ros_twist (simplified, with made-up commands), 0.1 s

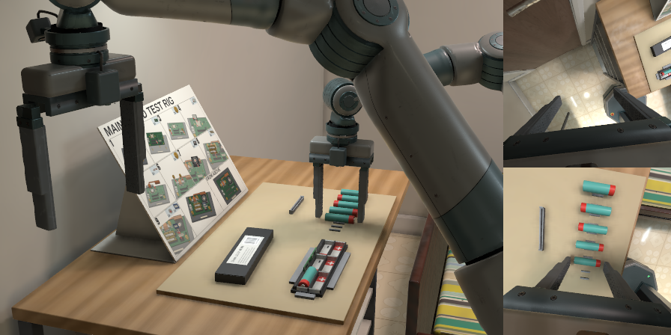R 618 -265 31, 0 0 -100, -96 -29 0, 81. L 559 457 307, 0 0 -100, 0 -100 0, 128. Base. Camera -47 962 599, 56 -76 -32, -81 -59 -1

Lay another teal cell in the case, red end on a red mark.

right_twist: {linear: {x: 0.004, y: 0.003, z: -0.003}, angular: {x: 0.00, y: 0.00, z: 0.00}}
right_gripper: {position: 0.041}
left_twist: {linear: {x: 0.000, y: 0.000, z: 0.000}, angular: {x: 0.00, y: 0.00, z: 0.00}}
left_gripper: {position: 0.128}
cmd_vel: {linear: {x: 0.000, y: 0.000}, angular: {z: 0.00}}
